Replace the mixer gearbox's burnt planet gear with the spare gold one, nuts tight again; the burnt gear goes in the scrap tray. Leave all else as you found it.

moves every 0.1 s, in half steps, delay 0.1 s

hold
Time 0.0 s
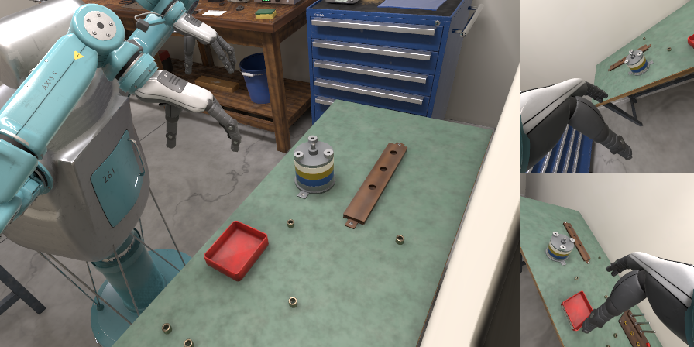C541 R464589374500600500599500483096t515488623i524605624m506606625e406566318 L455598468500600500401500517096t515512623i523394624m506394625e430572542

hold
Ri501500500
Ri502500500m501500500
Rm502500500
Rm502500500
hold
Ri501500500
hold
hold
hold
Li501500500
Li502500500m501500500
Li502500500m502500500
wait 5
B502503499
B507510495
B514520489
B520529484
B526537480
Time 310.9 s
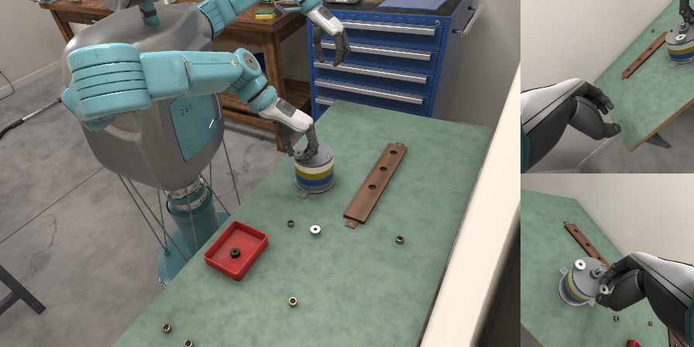C541 R505627408500600500591500458015t515532624i524562625m506562625e442552363 L535612488500600500421500561030t515476625i523430626m506431625e506574575

R501500501500572500500m500495498e550484555
R501500501500606500500
R501500501500618500500i499495498e570496584
R501500501500620500500
R500500500500620500500
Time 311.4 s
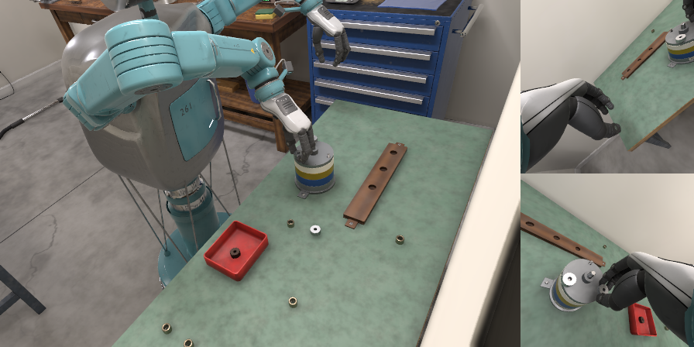C541 R506627408500600500547500412015t514532624i524562625m507562625e454550376 L535612488500600500420500561030t515476625i523430626m506431625e506574575

R501500499500620500500e547528555
R501500499499618501500
R500500500499592501500t501506498i500498499m500497499
R500498500500546500500t500501500i500501500m500500501
R500496500499486499500t500499500m500501500
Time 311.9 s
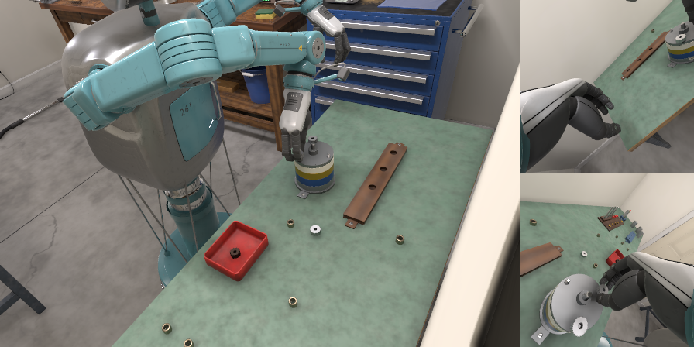C541 R506627408499600500449500414015t514532624i524562625m507562625e465557389 L535612488500600500420500561030t515476625i523430626m506431625e506574575

R500498500499430499500t500498500i500502500m500502500e479472484
R500498500500394500500t500498500i500502500m500502499
R499500499500382500500t500498500i500503500m500503500
R499500499500380500500t500498500i500502500e450476439
R499500501500382500500t500498500m500502500
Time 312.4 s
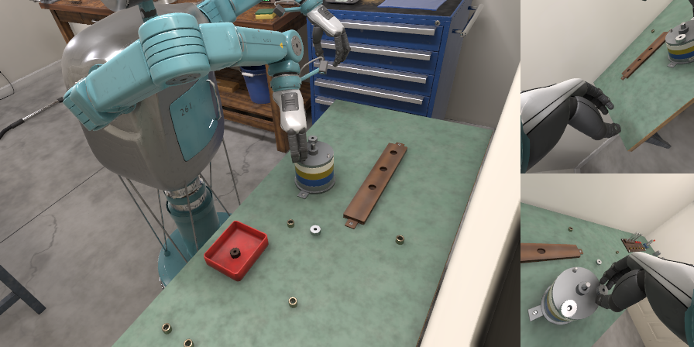C541 R506627408500600500507500400021t514529624i524565625m507565625e460553383 L535612488500600500421500561030t515476625i523430626m506431625e506574575

R499500501500382500500t501505500i500497500m500495500e433494422
R499502499501382501500
R499502499500408500500i500497500m500495500
R499502499500454500500t501500500i500496501m500501500e465508464
R500502500500488500500t500502499i500501500m500499499
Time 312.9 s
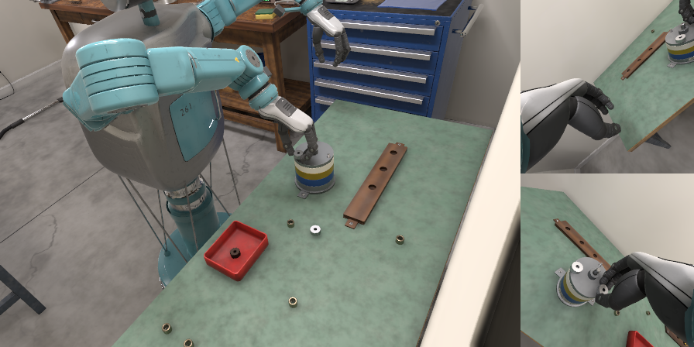C541 R505627408500600500588500453017t515531625i524564625m507563626e444553364 L535612487500600500421500561030t515476625i523430626m506431625e506574575

Rt500507498i499499499m500496498
Rt500510497i499497498m499494498
R500500500500508500500
R501500501500548500500
R503500500501592501500e562488566
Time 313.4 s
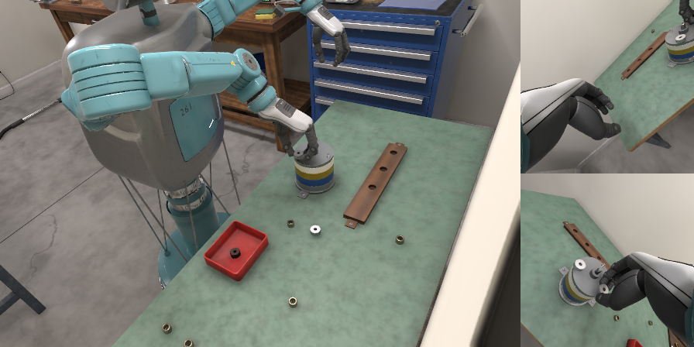C541 R505628408500600500590500457016t515532624i524563625m506562625e443552363 L535612487500600500421500561030t515476625i523430626m506431625e506574575

R503500500500614500500
R503500500499618499500t501510497i499497499m500495498e566500580
R500500500499620499500t502512497i499496499m500494498
R500500500500620500500t502513496e551520564
R501500499499618501500
